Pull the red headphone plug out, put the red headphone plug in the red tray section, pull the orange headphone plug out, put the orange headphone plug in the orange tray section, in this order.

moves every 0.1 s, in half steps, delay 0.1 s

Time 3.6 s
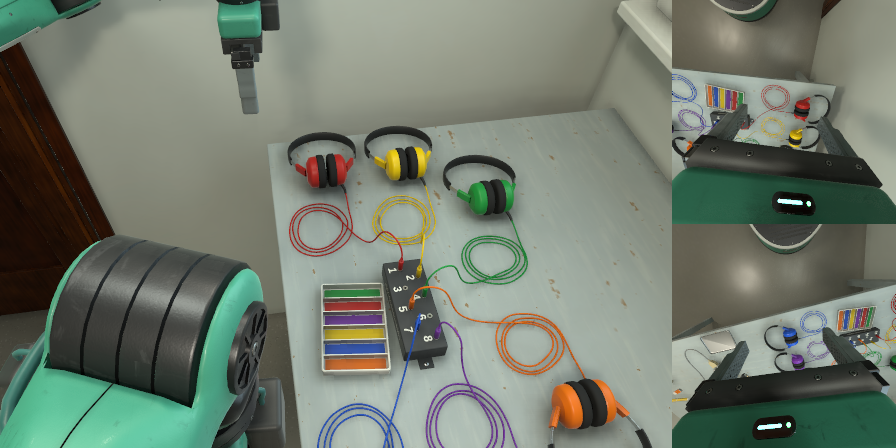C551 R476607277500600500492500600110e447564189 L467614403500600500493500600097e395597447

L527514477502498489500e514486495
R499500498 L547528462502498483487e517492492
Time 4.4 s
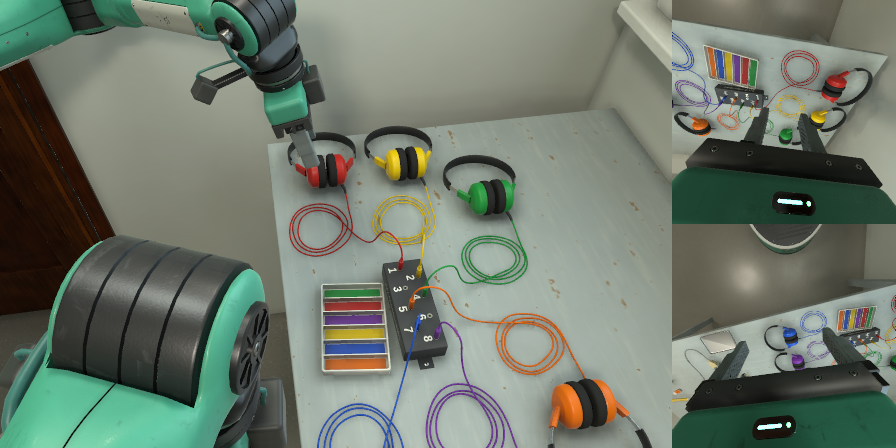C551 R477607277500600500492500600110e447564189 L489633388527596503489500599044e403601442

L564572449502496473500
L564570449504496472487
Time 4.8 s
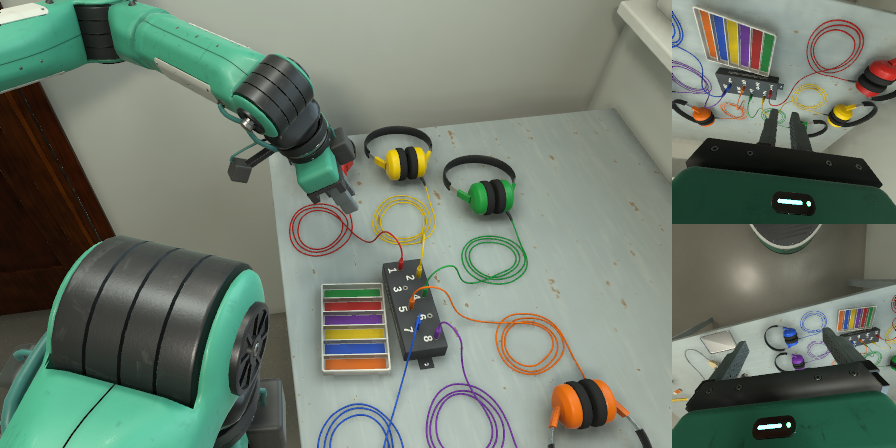C551 R477607277500600500492500600110e447564189 L504650376546589507486500599018e411612435

L540562470503498478500
L525550481503498480500
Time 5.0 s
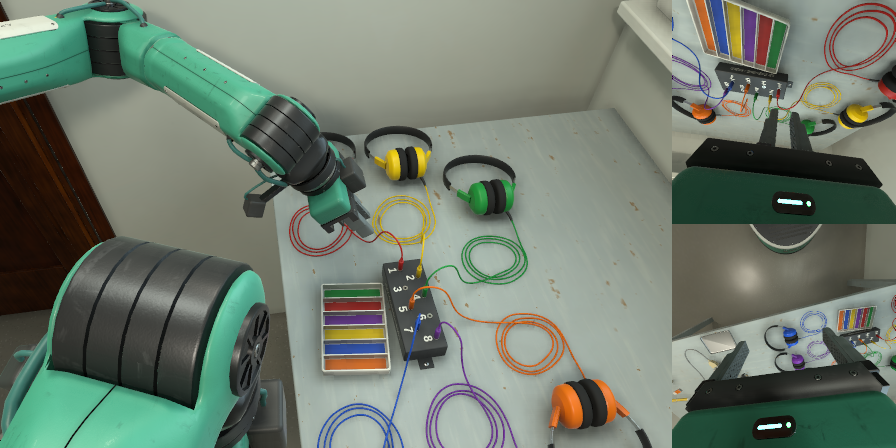C551 R477607277500600500492500600110e447564189 L508656373551586508486500599018e412614433

L512534489502498486500
L505518496
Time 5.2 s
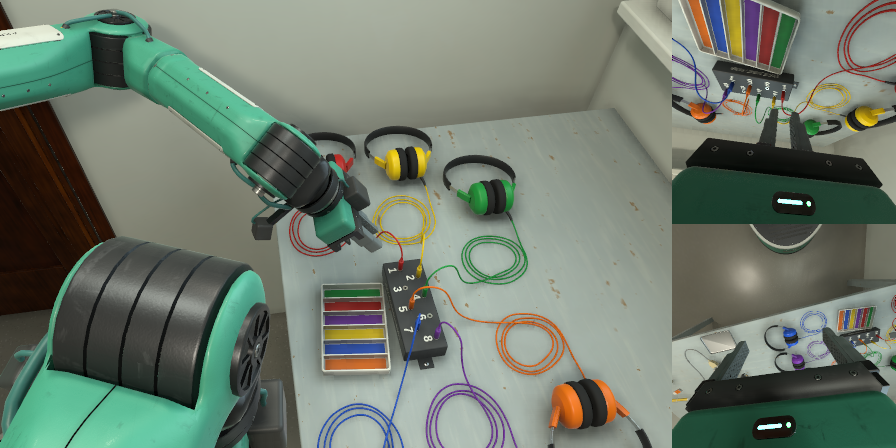C551 R477607277500600500492500600110e447564189 L510661372556582509485500599018e413618431

L503508500500500497500
hold
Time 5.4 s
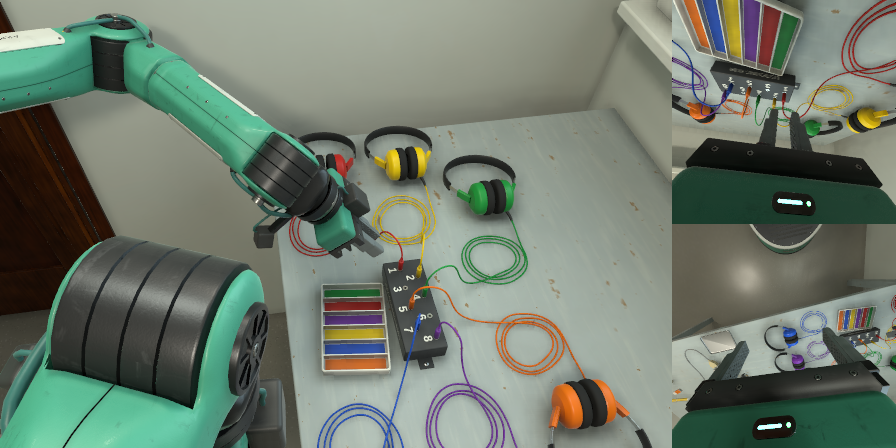C551 R476607277500600500492500600110e447564189 L511662371558581509484500599018e412619431

hold
hold
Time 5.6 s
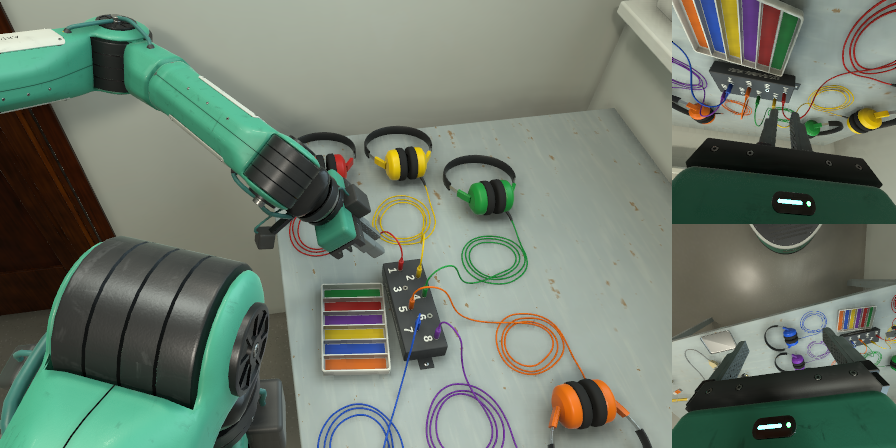C551 R476607277500600500492500600110e447564189 L511663371558581509485500599018e412619431

hold
hold
L496496498
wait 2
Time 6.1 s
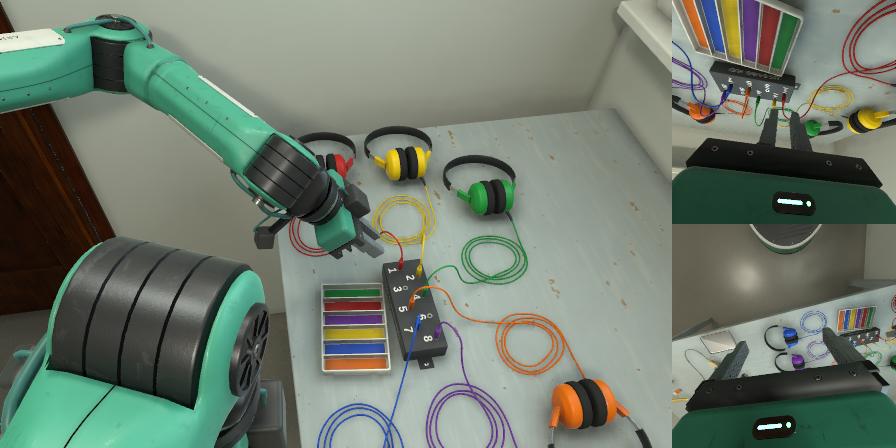C551 R476607277500600500492500600110e447564189 L511663371558581509485500599018e412619431

hold
L506510501
L514526502
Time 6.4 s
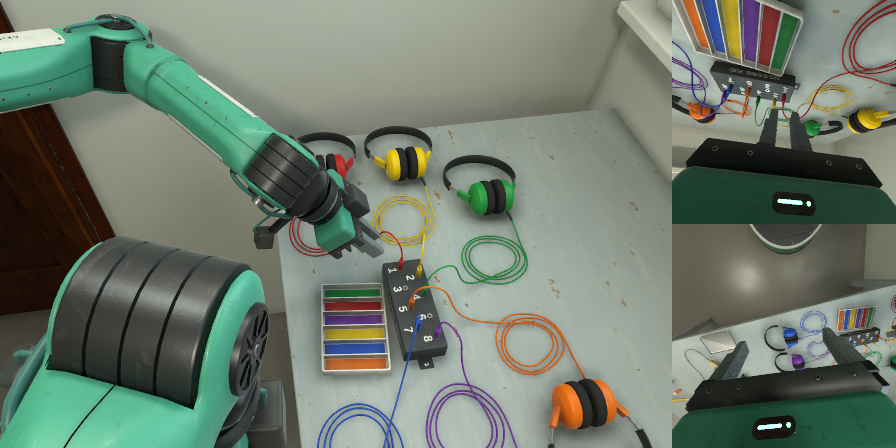C551 R476607277500600500492500600110e447564189 L511663371558581509485500599018e412619431

L524544502
L531552501
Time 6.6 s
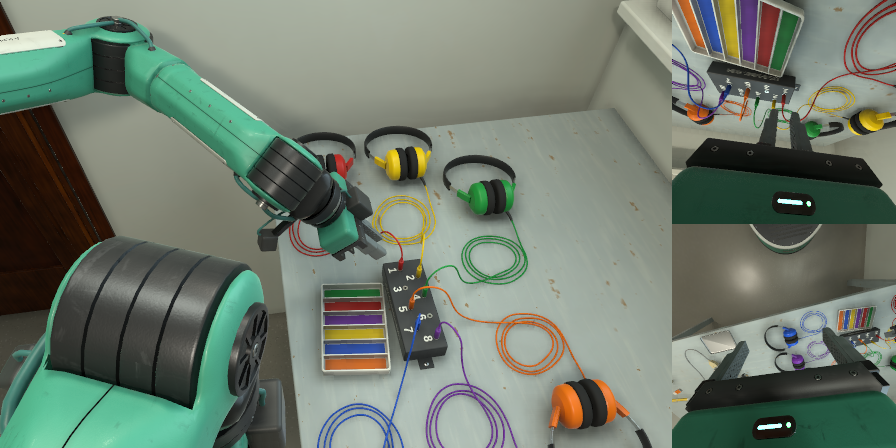C551 R476607277500600500492500600110e447564189 L512665372558581509484500599018e413620430

L532550503
L527540502
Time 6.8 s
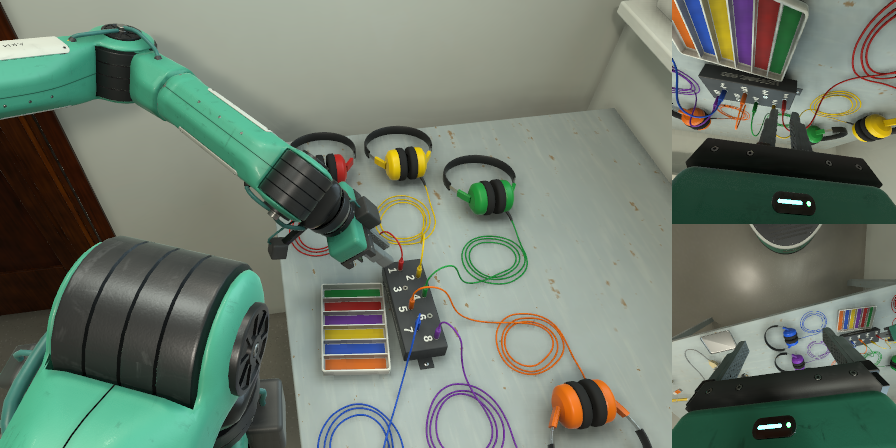C551 R477607277500600500492500600110e447564189 L517673372558581509485500599018e415623427

L517524502
L508512501
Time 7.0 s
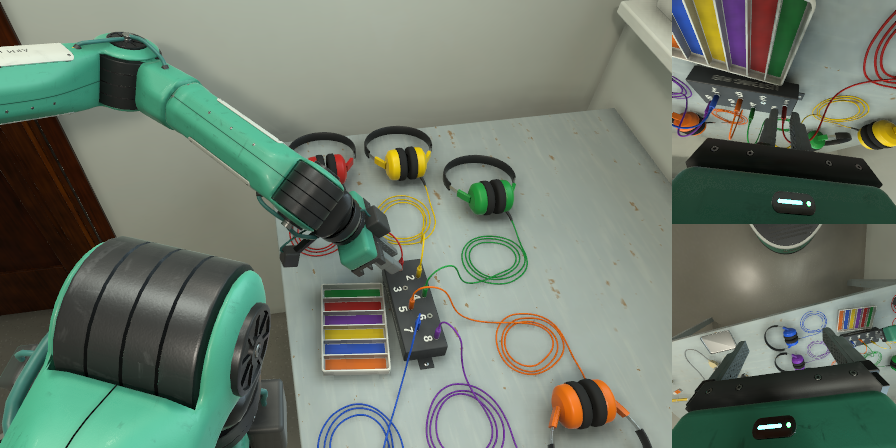C551 R477607277500600500492500600110e447564189 L519676372558581509484500599018e415624426

hold
hold
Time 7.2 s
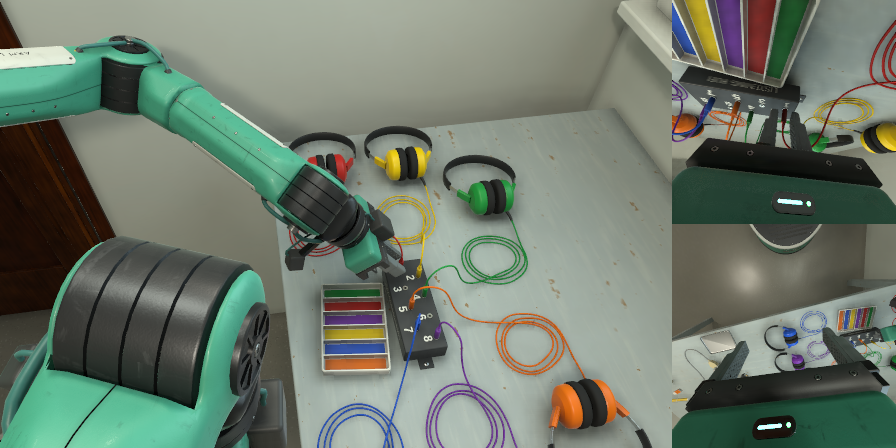C551 R477607277500600500492500600110e447564189 L520677373558581509484500599018e416625425

hold
L497498500500500500482
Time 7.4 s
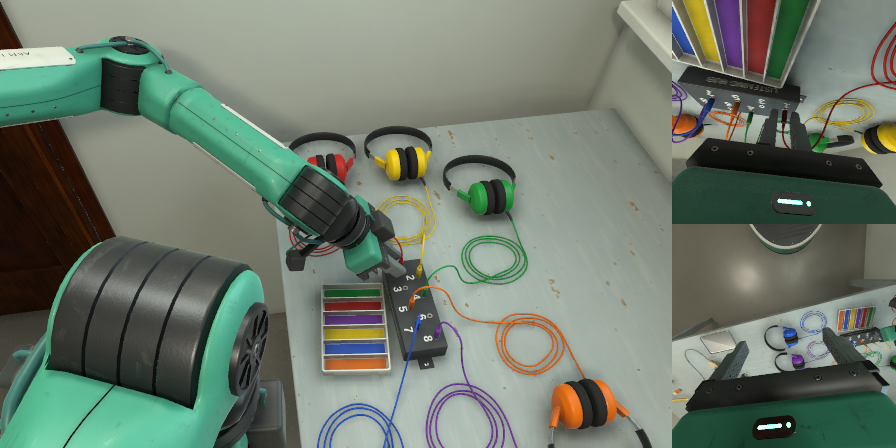C551 R476607277500600500492500600110e447564189 L520678373558581509485500599018e416625425

hold
hold
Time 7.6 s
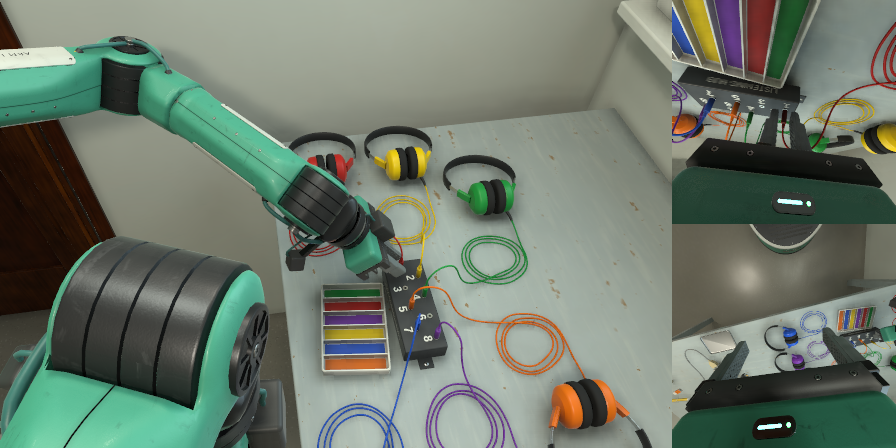C551 R476607277500600500492500600110e447564189 L520678373558581509484500599007e416625425

hold
hold
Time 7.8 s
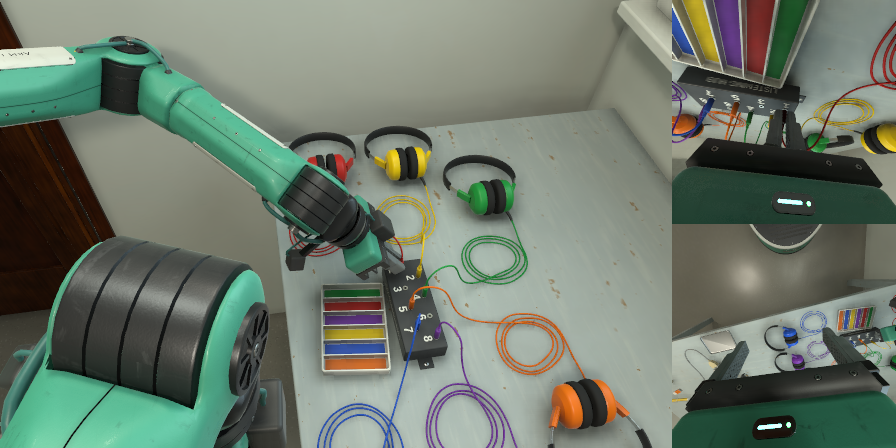C551 R476607277500600500492500600110e447564189 L520678373558581509484500599007e416625425

hold
L499494498
L499490498
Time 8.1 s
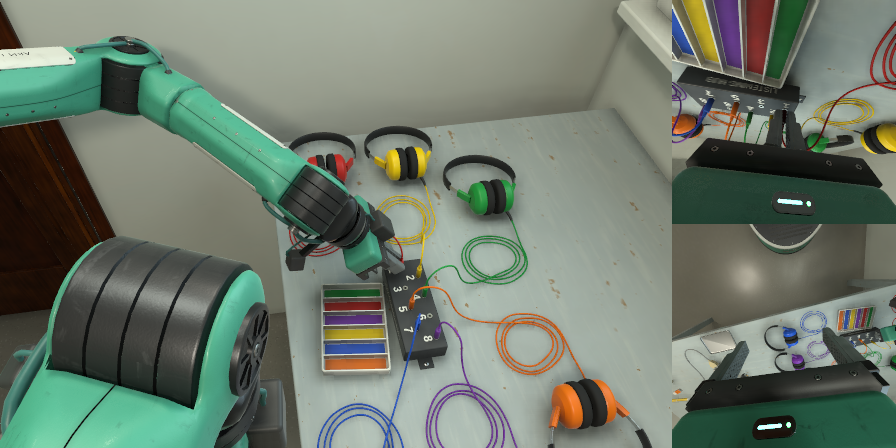C551 R476607277500600500492500600110e447564189 L520678373558581509484500599007e416625425

L499478498
L498466497
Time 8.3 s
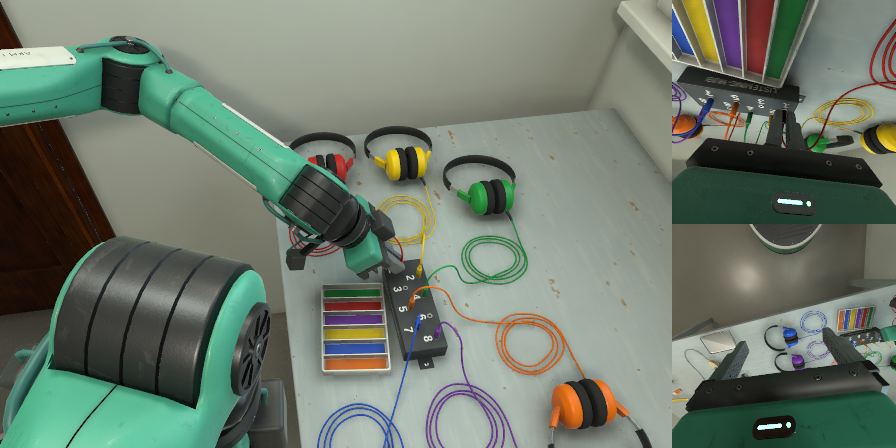C551 R477607277499600500492500600110e447564189 L520677373557582509484500599007e416625425

L498456497
L495460496500500503500
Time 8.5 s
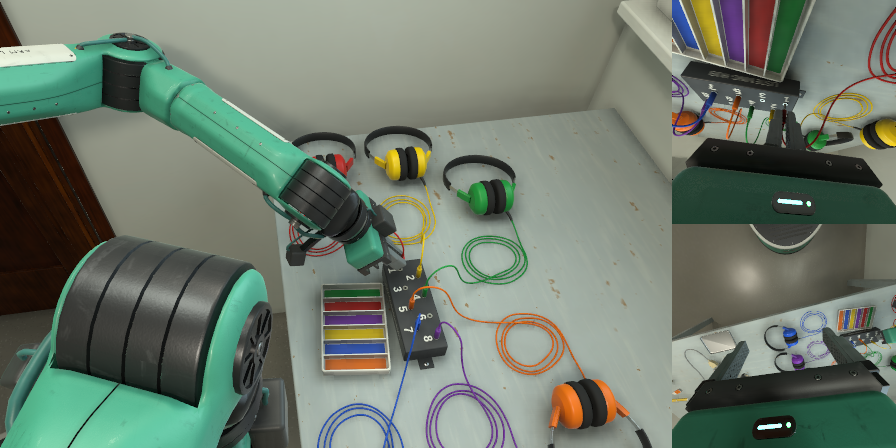C551 R477607277499600500492500600110e447564189 L520674373558581509485500599007e416624425

L492476496498502517500
L488486494496504531500
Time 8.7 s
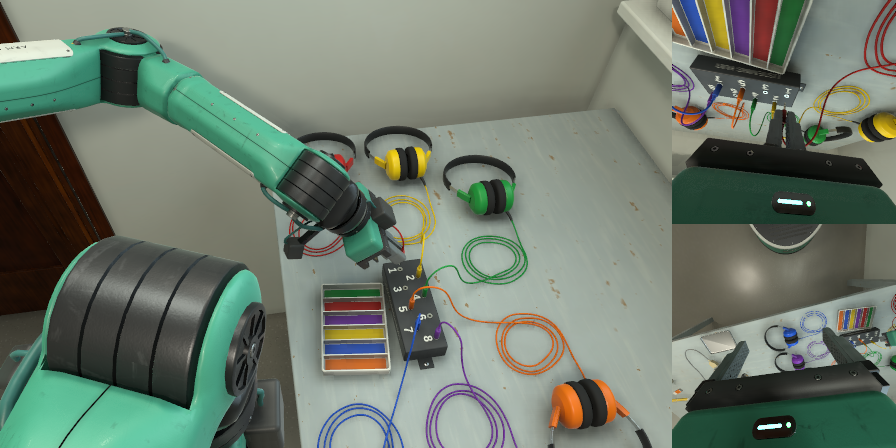C551 R476607277500600500492500600110e447564189 L520670372556583509485500599007e416622426

L479492489495504536500
L471496485495504539500
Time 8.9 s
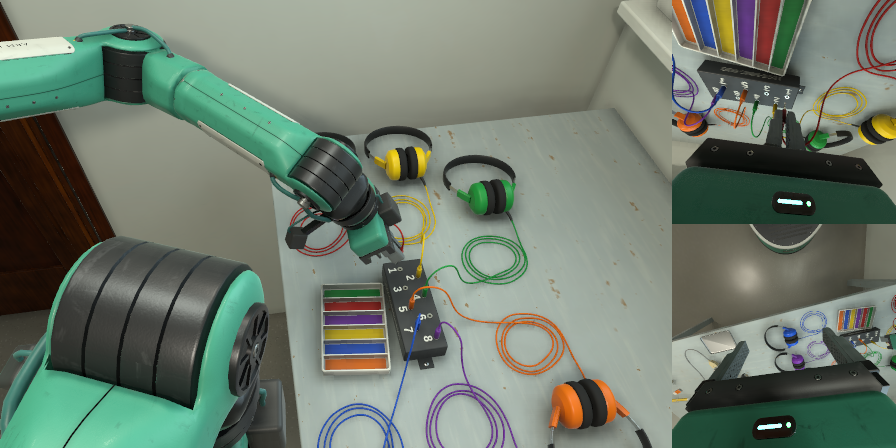C551 R477607277500600500492500600110e447564189 L519669372545589506486500599007e419620425

L463498481496504541500
L459498479496504541500
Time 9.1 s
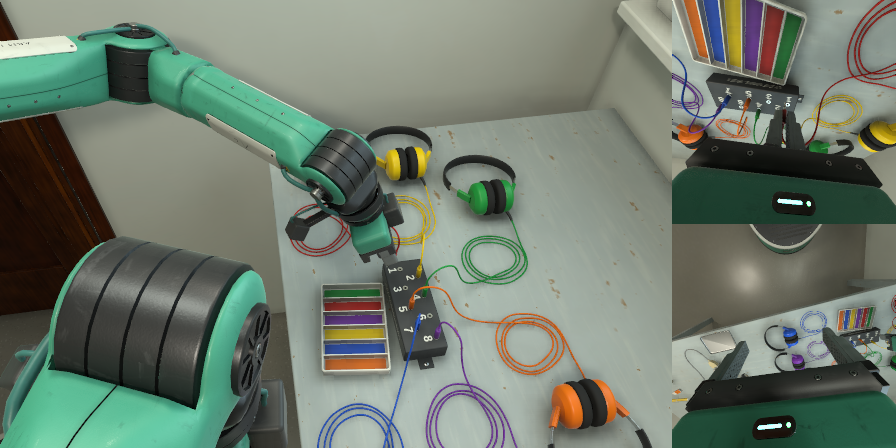C551 R477607277499600500492500600110e447564189 L515669370532595504488500599007e421618423

L457498477496504541500
L457498477496506541500
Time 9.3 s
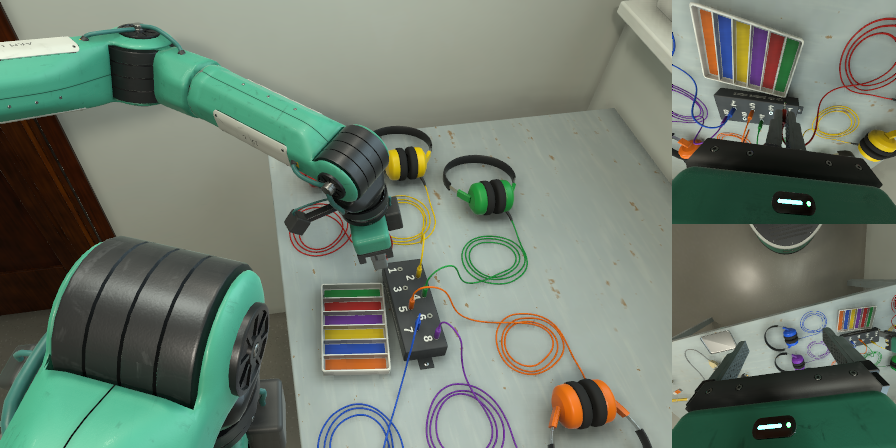C551 R476607277500600500492500600110e447564189 L511669368518598502489500599007e424617420

L456498478497506540500
L456500478497504540500
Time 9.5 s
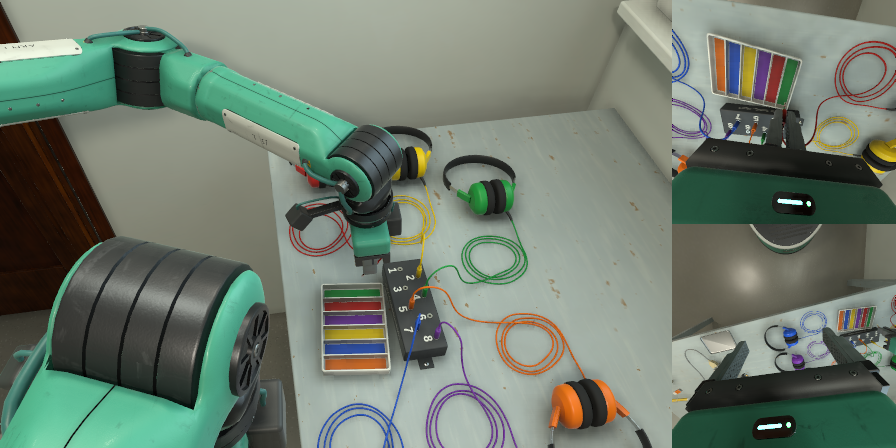C551 R477607277500600500492500600110e447564189 L507669366504600500492500600007e427616417

L459502479499504541500
L463506481499504541500
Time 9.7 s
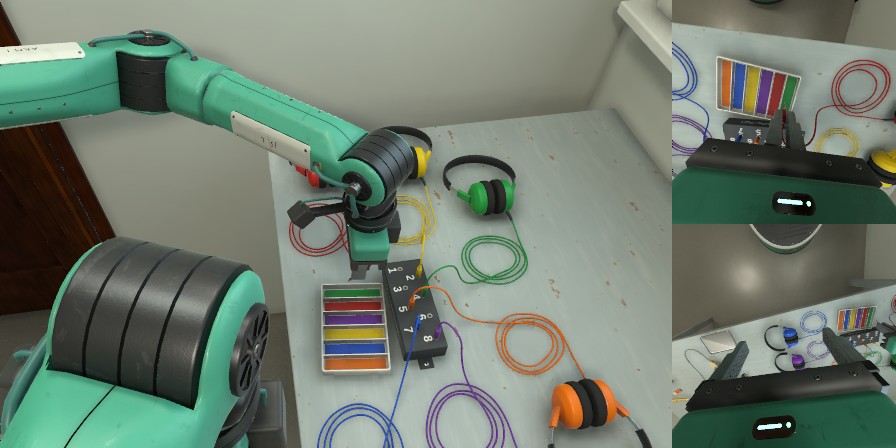C551 R476607277500600500492500600110e447564189 L503669363489599499493500600007e429616414

R497498500 L467510483497504540500e532494453
L472514486497504540500e534482452
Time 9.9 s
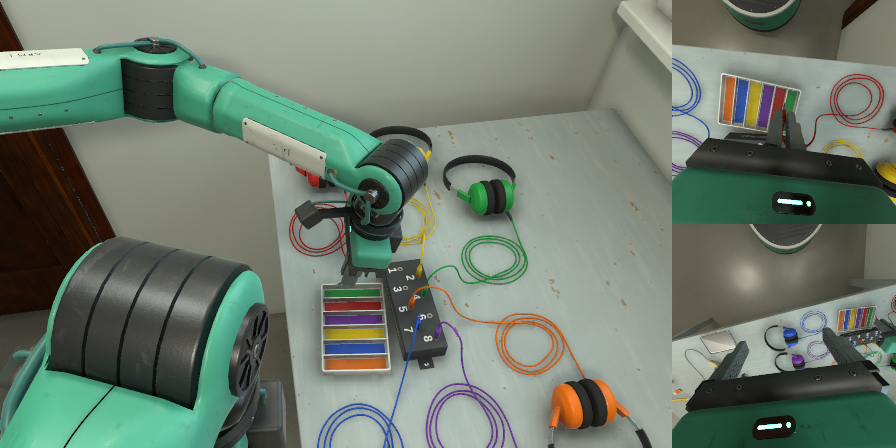C551 R476607277500600500492500600110e447564189 L499670361474597499495500600007e432616410

L480514490499504536500e536476448
L485514494500504530500e530482450
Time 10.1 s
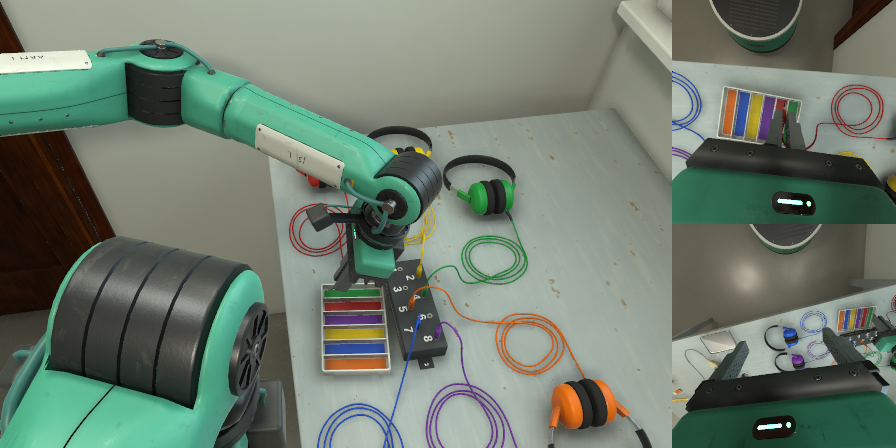C551 R476607277500600500492500600110e447564189 L496672360461592498496500600007e435614406

L490510497500502517500e521490464
L494506499500500507500e513496478
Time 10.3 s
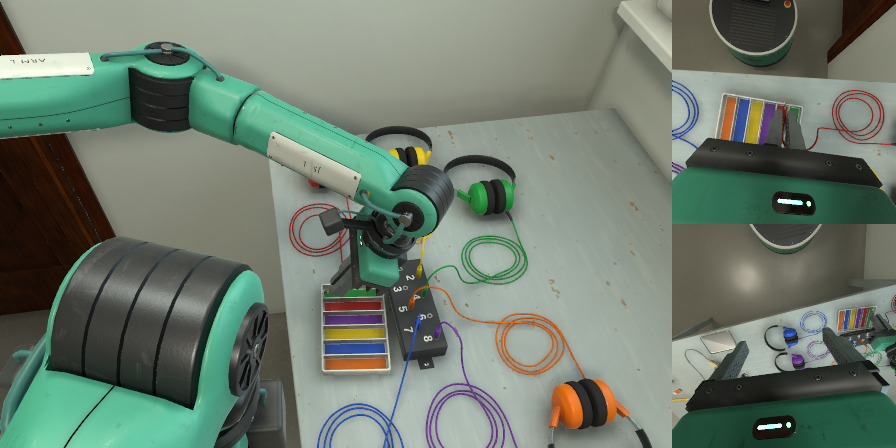C551 R476607277500600500492500600110e447564189 L495674359452588499498500600007e438612401

Le508500487
L497500500
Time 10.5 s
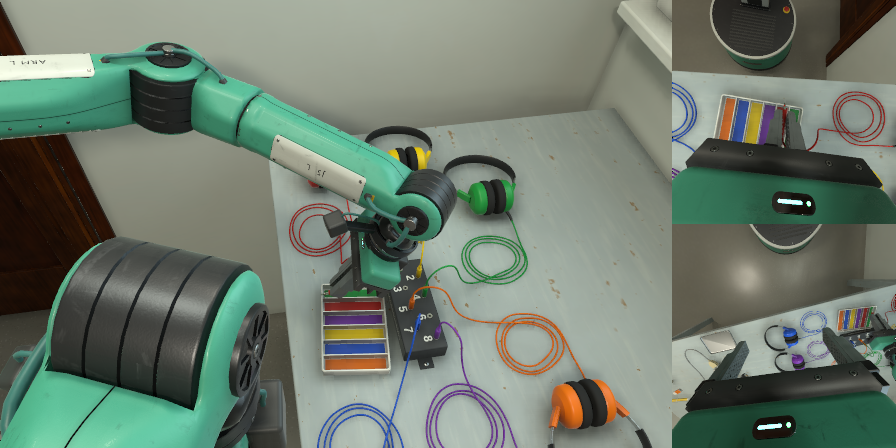C551 R476607277500600500492500600110e447564189 L495674359450587499498500600007e439611399

L498500501500500500500
hold
hold
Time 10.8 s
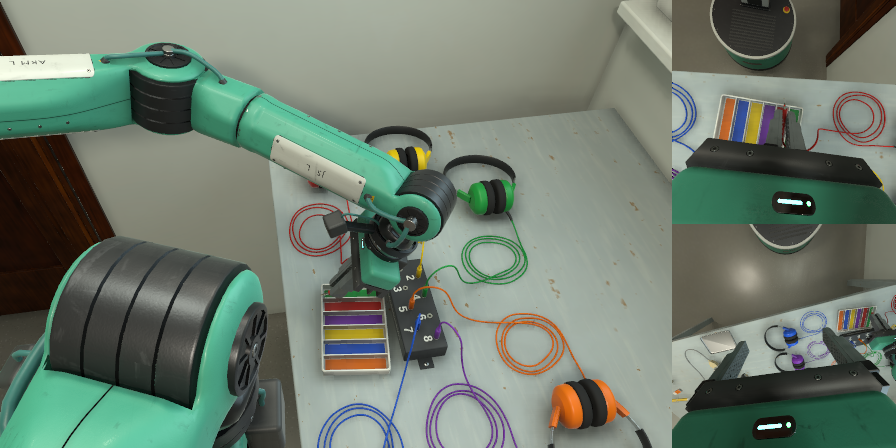C551 R476607277500600500492500600110e447564189 L495675360450587499498500600007e439611399

L497498500
hold
L503508500
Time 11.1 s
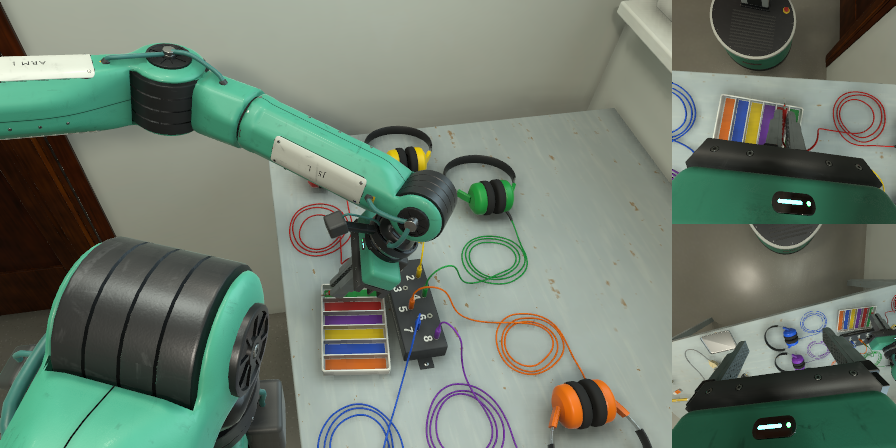C551 R476607277500600500492500600110e447564189 L495675360450587499498500600007e439611399

L507518502500502500500
L508530501
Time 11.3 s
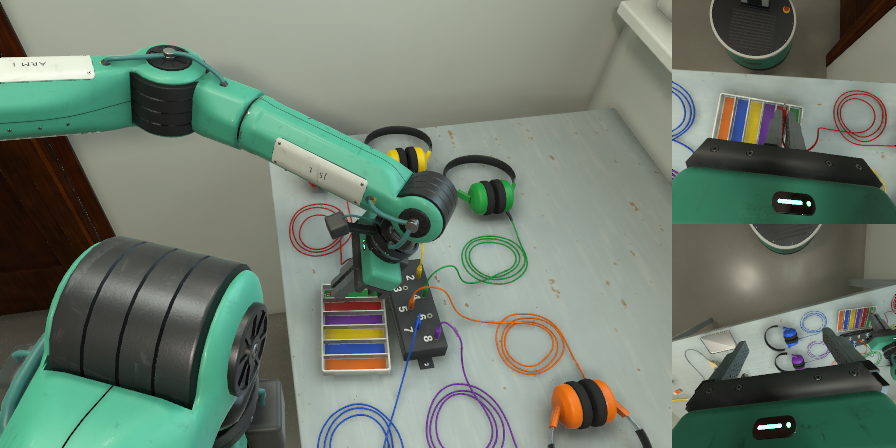C551 R476607277500600500492500600110e447564189 L496677360450587499498500600007e440612397

L508532501
L504526499
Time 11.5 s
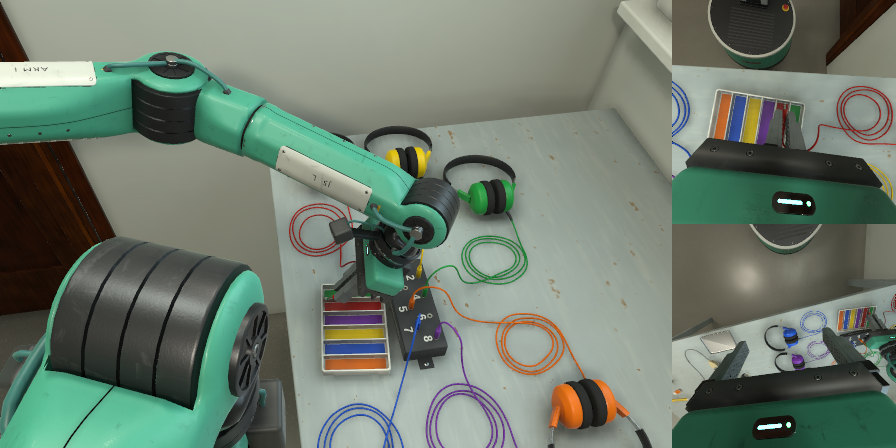C551 R476607277500600500492500600110e447564189 L497680360450586499498500600007e440613396

L500512500500500500510
L497504500500500500506
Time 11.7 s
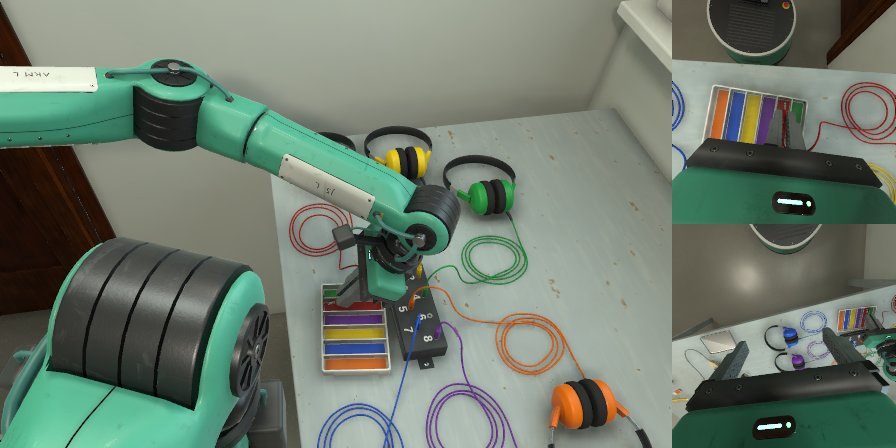C551 R476607277499600500492500600110e447564189 L498682360450586499498500600010e441614394

hold
hold
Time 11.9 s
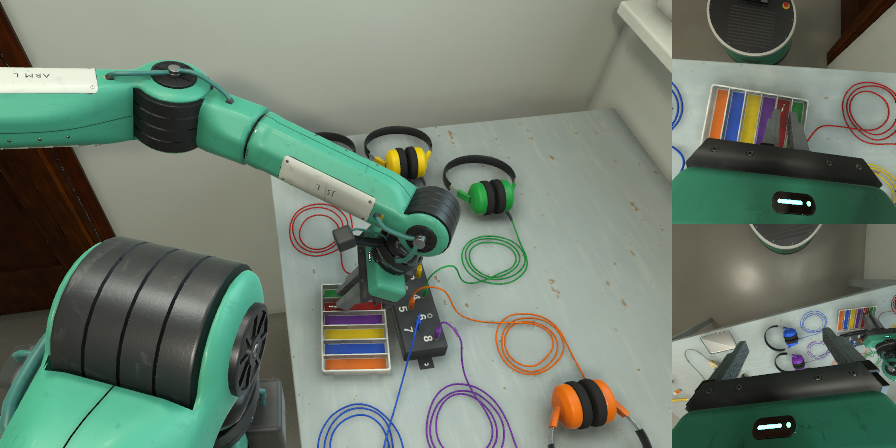C551 R476607277500600500492500600110e447564189 L498682360450586499498500600013e441614394

hold
hold
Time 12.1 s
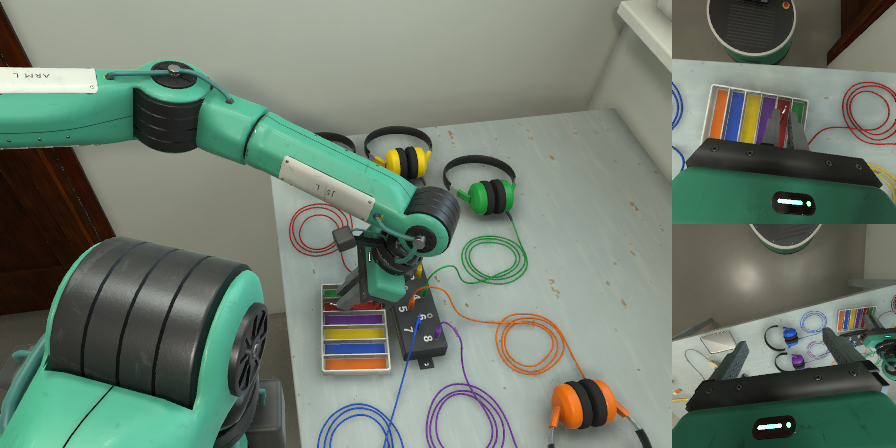C551 R476607277500600500492500600110e447564189 L498683360450586499498500600013e441614394

L498494501
L498488501500500497500
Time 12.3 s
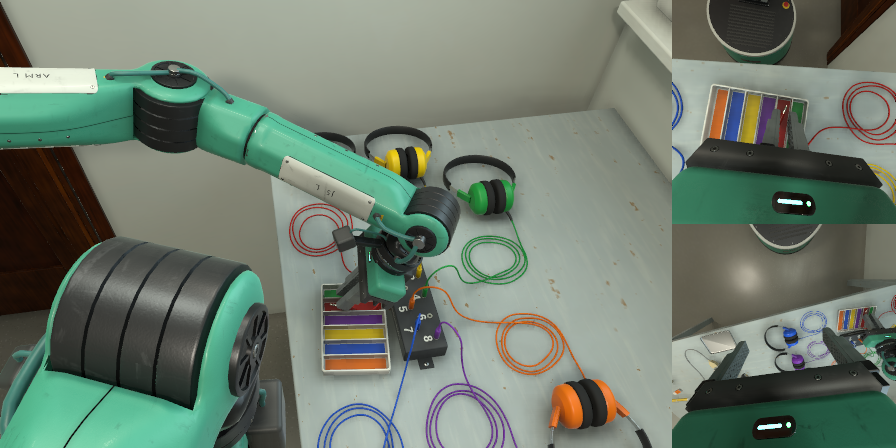C551 R476607277500600500492500600110e447564189 L498682360450586499498500600013e441614394

L497474500499500488500
L497458500500498480500
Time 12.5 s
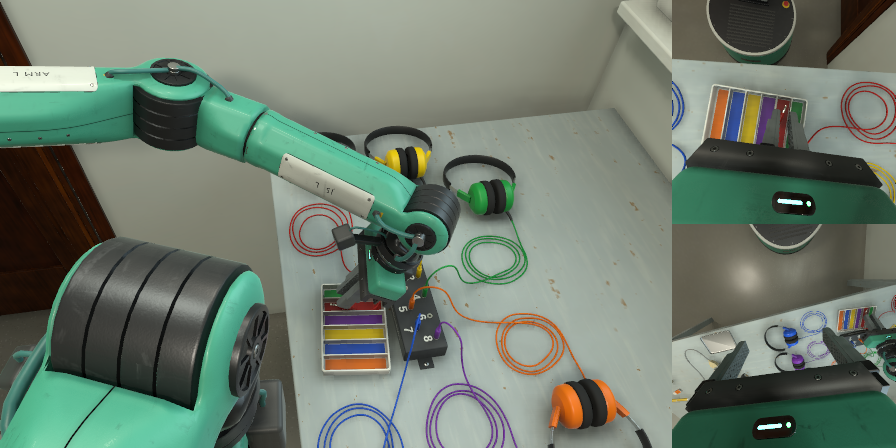C551 R476607277499600500492500600110e447564189 L498681360451587499498500600013e441614395

L498438501500496470500
L500426500501496464506
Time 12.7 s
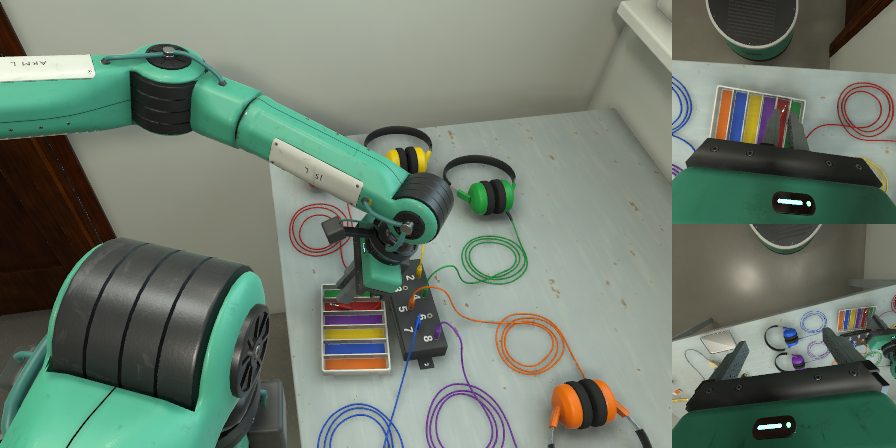C551 R476607277499600500492500600110e447564189 L498676360459591499498500600013e439612400

L502430499502496463500
L506442495501496464500
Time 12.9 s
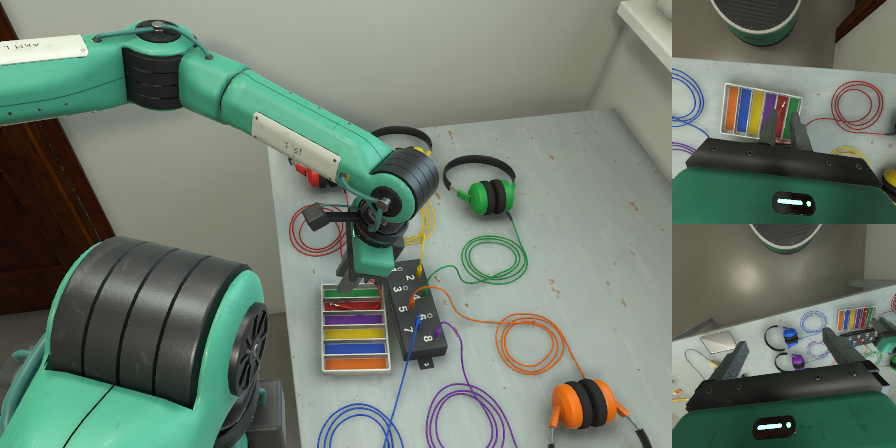C551 R476607277500600500492500600110e447564189 L498668360472596499496500600019e436608408

L514462492501496464500
L520480490502494463500
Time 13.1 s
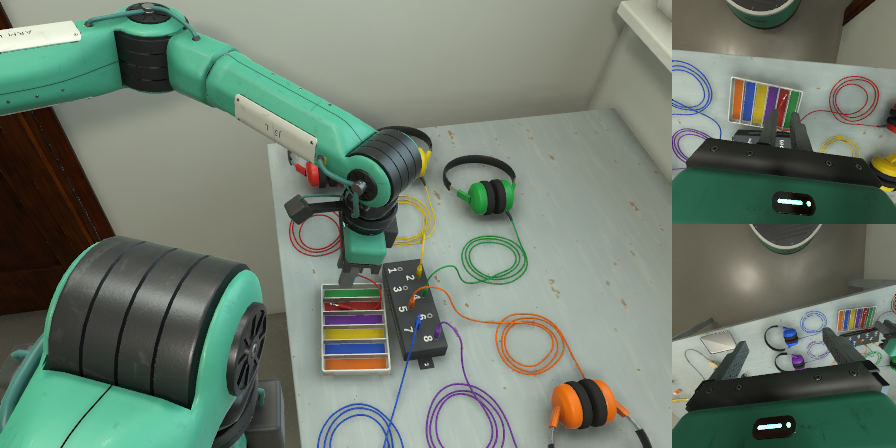C551 R476607277500600500492500600110e447564189 L499663359485599499495500600019e433605413

L520494487502496463500
L522498486502496463500
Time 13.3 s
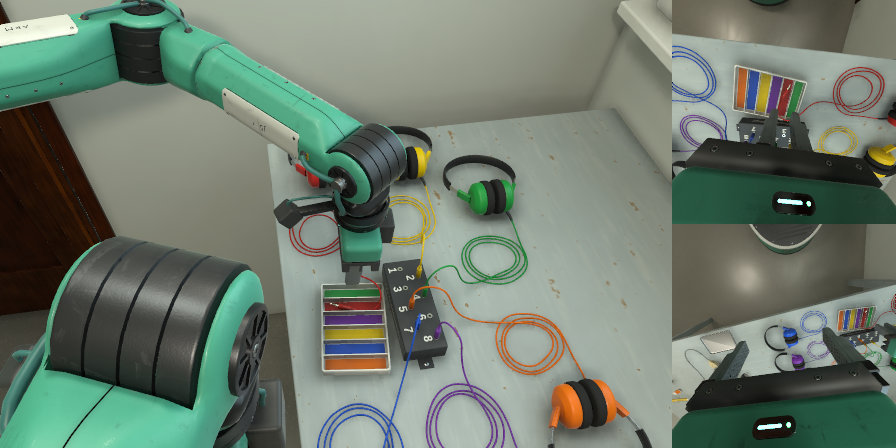C551 R476607277499600500492500600110e447564189 L501662358498600500492499600019e431604416

L525498486502496463500
L525498486502496463500
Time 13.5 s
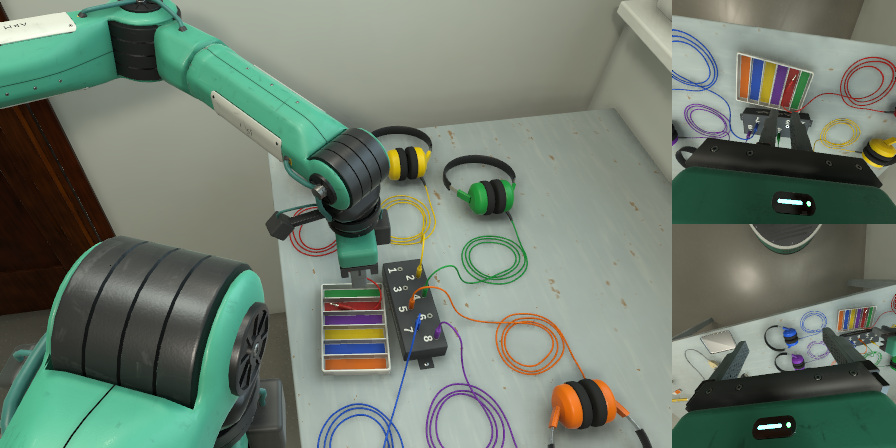C551 R476607277499600500492500600110e447564189 L504662357511599501491500600019e429604418

L525498486505496464500
L520498487505496464500
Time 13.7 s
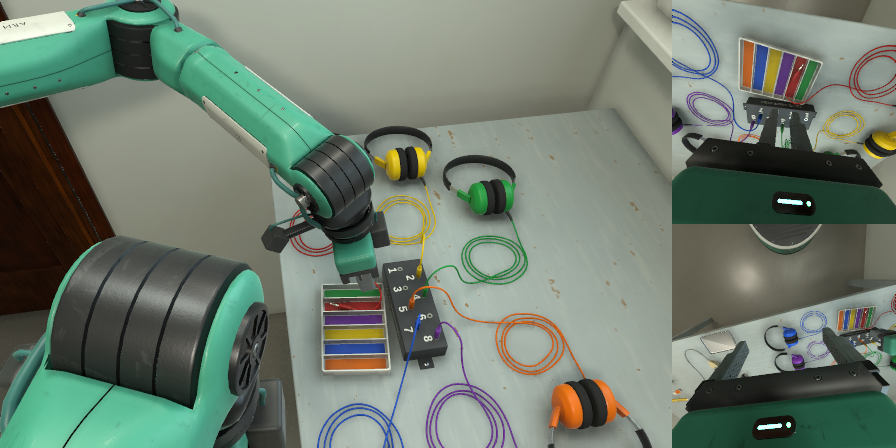C551 R476607277500600500492500600110e447564189 L508662355527596503489500599019e428605420

L519498488504496462500
L514498492502496463500
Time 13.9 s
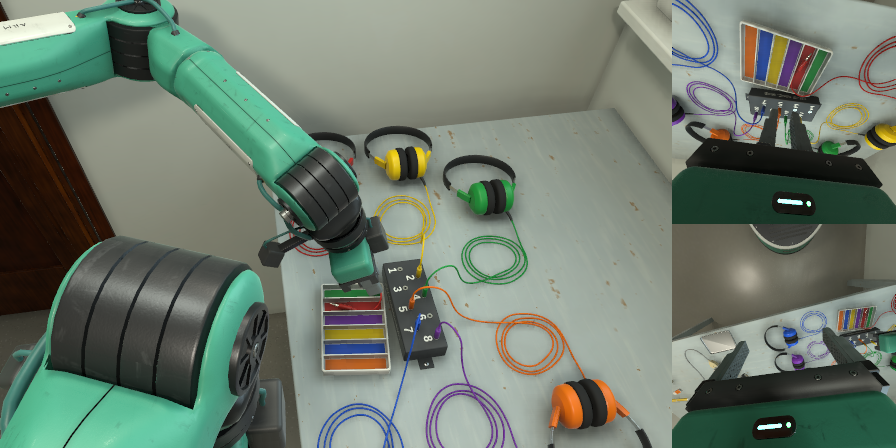C551 R476607277499600500492500600110e447564189 L509662354537593505488499599019e428605420

L510498493503496468500
L506500495504498472500
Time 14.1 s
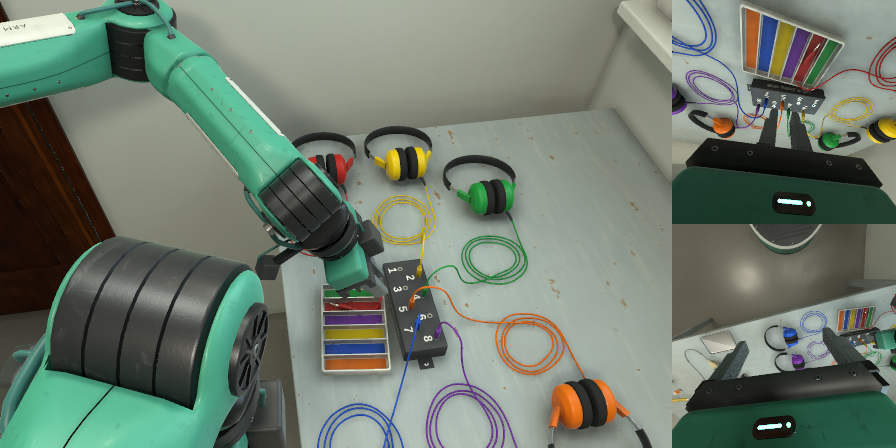C551 R476607277500600500492500600110e447564189 L511662353548587507486500599019e426606421

L505502496504498482500
L503502500503498490500
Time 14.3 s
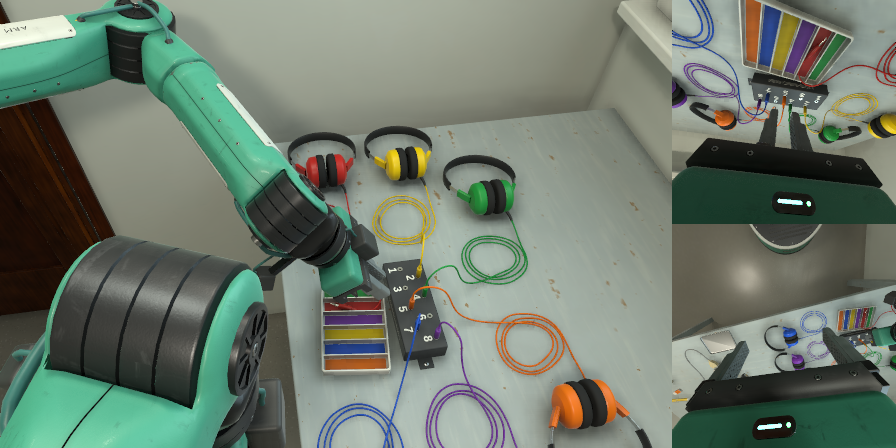C551 R476607277500600500492500600110e447564189 L512662353556583508486500599019e425608422

hold
L500500500499500498500
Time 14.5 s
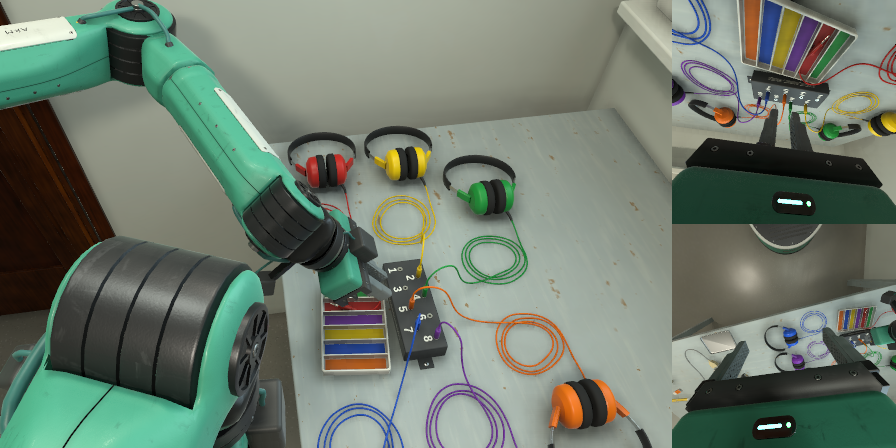C551 R476607277500600500492500600110e447564189 L512663353558581509485499599019e425608422

hold
hold
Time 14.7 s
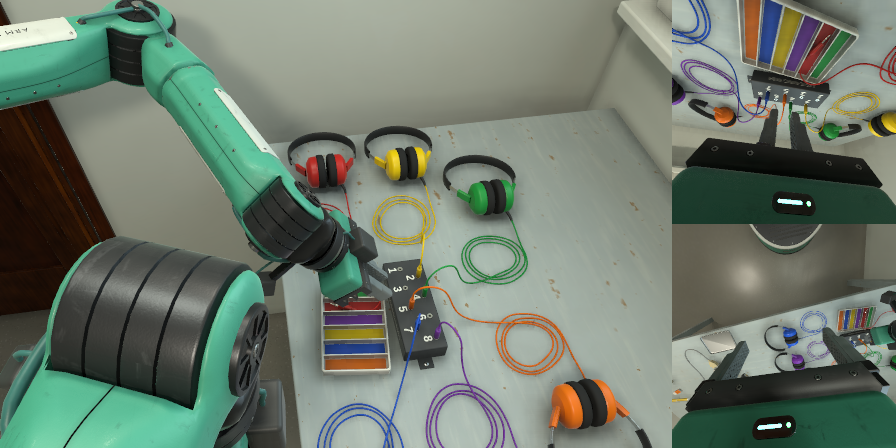C551 R476607277500600500492500600110e447564189 L512663353558581509485500599019e425609422

hold
L507510502
L518526504
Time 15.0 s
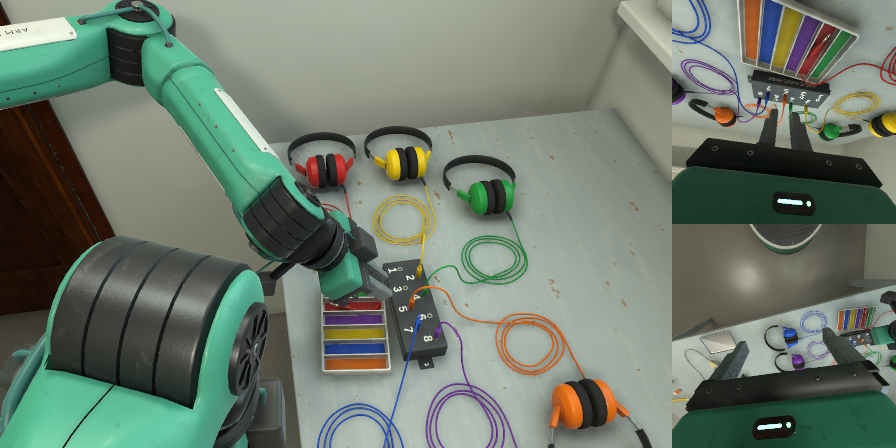C551 R476607277500600500492500600110e447564189 L512663353558581509485500599019e425609422

L531544504
L538554504
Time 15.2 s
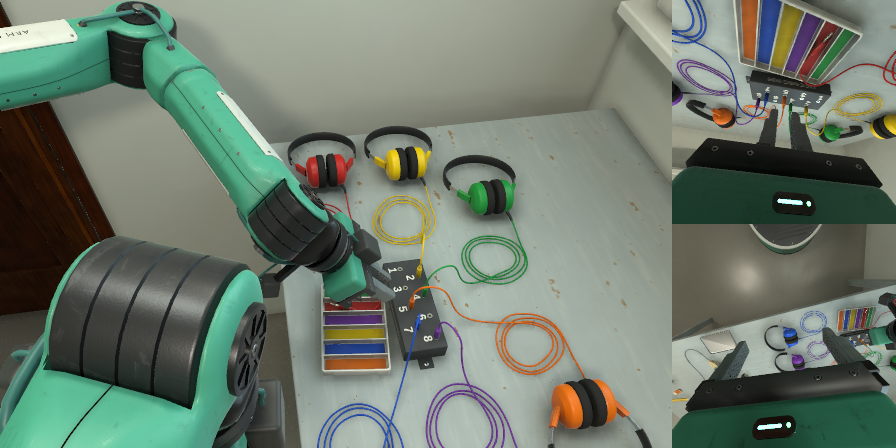C551 R476607277500600500492500600110e447564189 L514666354558581509485500599019e426610421

L536552505
L531544504
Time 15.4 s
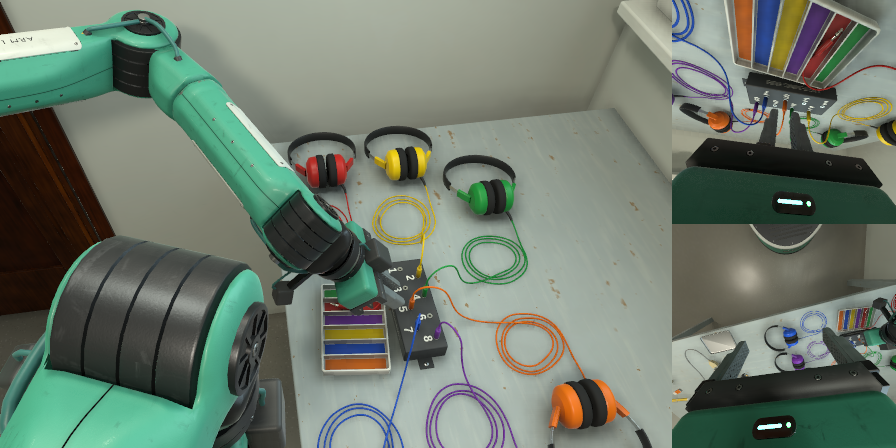C551 R476607277500600500492500600110e447564189 L518671354558581509485500599019e427612419

L520526503
L508512501
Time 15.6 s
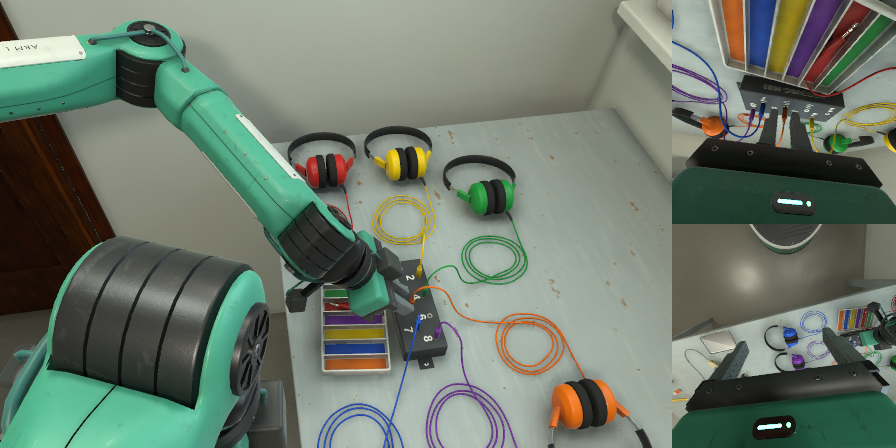C551 R476607277500600500492500600110e447564189 L523677355558581509485500599019e428615416

L503502500
hold
